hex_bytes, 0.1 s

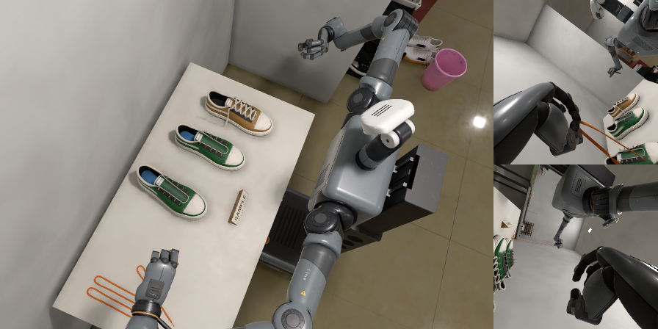R 340 1206 913, -96 7 -26, 20 -50 -84, 4, tips 18 32 108, 25 60 109, 6 44 75, -13 40 67. L -94 1005 108, -6 78 62, -32 57 -75, 0, tips 17 -39 108, 24 -50 110, 6 -45 63, -14 -43 56. Base. Camera 1452, 10 93 34, 99 -11 0

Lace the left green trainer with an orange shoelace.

800800800800800800F568008008008008008008008008008008008007E56DC7148A97DA7A1FFF800800800800800800800800800800800800800800800
